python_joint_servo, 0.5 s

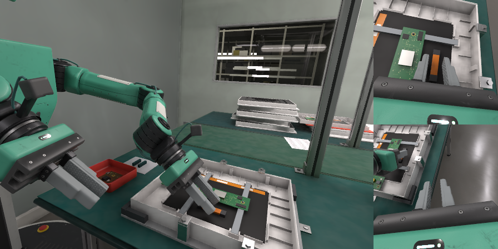R joints 74 62 -76 134 -142 75 71, 568 -237 125, 76 8 -64, 9 -100 -1, 19. L joints 79 9 -92 81 -147 62 71, 749 -91 32, 74 -20 -64, -26 -96 0, 27. Torso joints 483. Base. Camera 745 -466 308, -15 96 -25, 98 17 5
right.servo_j([1.292, 1.084, -1.330, 2.347, -2.482, 1.306, 1.233])
right.gripper.move(0.019)
left.servo_j([1.374, 0.165, -1.598, 1.413, -2.574, 1.078, 1.243])
left.gripper.move(0.027)
torso.move(0.483)
base.move(0.000, 0.000, 0.000)

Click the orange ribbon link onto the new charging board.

left.servo_j([1.367, 0.164, -1.601, 1.411, -2.580, 1.074, 1.246])
left.gripper.move(0.000)
